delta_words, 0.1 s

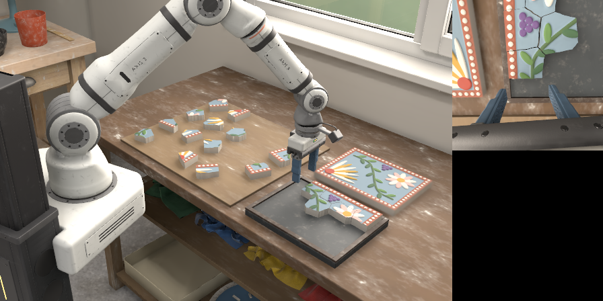R 214 799 1253, 0 100 0, -66 0 -75, 65. Base. Camera 873, 0 51 86, 100 -1 0

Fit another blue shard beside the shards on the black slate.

R left 46 up 2 away 42 ccw 7 B500500500
